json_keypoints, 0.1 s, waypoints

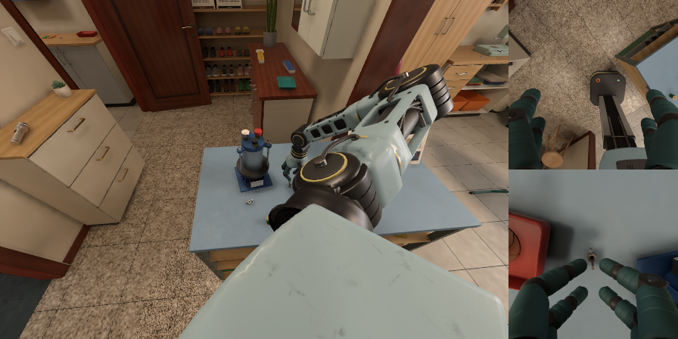R 216 -561 84, 0 1 -100, 81 59 1, 12, tips 18 -14 131, 19 14 131, -19 14 131, -19 -14 132. L 441 181 560, 0 0 -100, 0 -100 0, 112, tips 19 66 131, 19 -66 131, -19 -66 131, -19 66 131. Base. Head -57 50. Camera 95 -66 695, 35 -54 -77, -83 -55 0
{"right": {"points": [215.6, -562.8, 204.3, 202.8, -571.1, 84.2, 228.9, -551.9, 84.5], "thumb": [18.4, -14.2, 130.9], "index": [18.6, 14.3, 131.3], "middle": [-18.6, 14.3, 130.7], "ring": [-18.6, -14.4, 131.6]}, "left": {"points": [440.9, 181.2, 680.1, 440.8, 115.4, 560.1, 440.8, 247.1, 560.2], "thumb": [18.6, 66.1, 131.0], "index": [18.6, -66.1, 131.0], "middle": [-18.6, -66.1, 131.0], "ring": [-18.6, 66.1, 131.0]}, "base": [0.0, 0.0, 0.000], "head": [-0.988, 0.870]}

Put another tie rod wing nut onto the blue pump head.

{"right": {"points": [214.9, -561.4, 175.1, 202.3, -572.2, 55.2, 226.3, -550.8, 55.0], "thumb": [18.4, -13.4, 131.0], "index": [18.6, 13.4, 131.2], "middle": [-18.6, 13.4, 130.8], "ring": [-18.6, -14.4, 131.5]}, "left": {"points": [440.4, 181.9, 680.2, 440.4, 116.1, 560.2, 440.4, 247.8, 560.2]}, "base": [0.0, -0.1, 0.000], "head": [-0.980, 0.870]}
